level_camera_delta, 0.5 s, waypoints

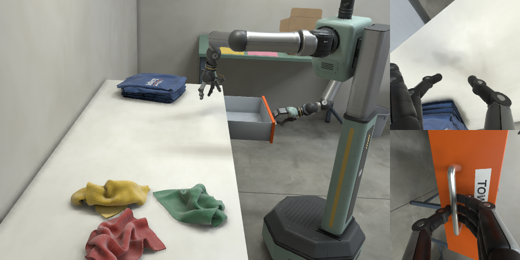R 530 931 2281, -94 35 2, -35 -94 0, 3, tips 0 -12 144, 23 9 146, 0 9 146, -23 9 146. L 90 711 2039, -12 99 8, -59 -1 -81, 50, tips 0 35 145, 23 -102 129, 0 -33 146, -23 -103 129. Base. Camera 1625, 2 41 91, 100 -5 0

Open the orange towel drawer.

R515499499500500500497t500522488i500487494m500488495r500488495 L500500500500500500499t500500500i500500500m500500500r500500500 B500500500
